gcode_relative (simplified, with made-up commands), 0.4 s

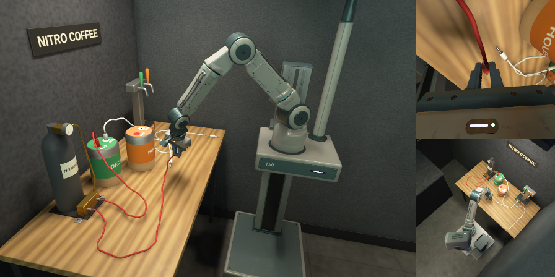R 182 -485 115, -32 -15 -93, -25 -94 24, 14. Base. Camera 1193 -129 738, -87 -19 -45, -23 97 4

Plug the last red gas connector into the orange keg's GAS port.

G91 G1 X5.2 Y-48.2 Z67.0 A-10.1 B-19.4 C-11.9 S0.1
